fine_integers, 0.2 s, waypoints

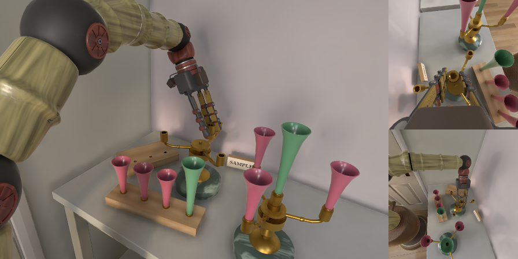R 668 7 224, -4 -50 -86, -100 8 0, 32. Base. Camera 40 -288 579, 77 43 -47, 51 -86 7
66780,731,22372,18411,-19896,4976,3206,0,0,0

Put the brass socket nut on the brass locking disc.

66157,3199,21926,18389,-19910,4906,2637,-1,1,0
